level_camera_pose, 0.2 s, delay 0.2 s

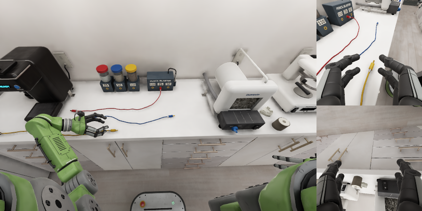R 611 603 162, 15 88 44, -99 13 8, 126, tips 18 -74 147, 18 74 147, -18 74 147, -18 -74 147. L -295 605 356, 76 56 34, 41 0 -91, 44, tips 18 30 146, 18 -30 147, -18 -30 147, -18 30 146. Base. Camera 683, 0 78 63, 100 0 0
R653651290515588544401513508126t500500500i500500500m500500500r500500500 L426651339576556534541500409044t500500500i500500500m500500500r500500500 B500500500

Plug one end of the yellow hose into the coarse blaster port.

L427653339576556534541500409044t500500501m500499500r500501500
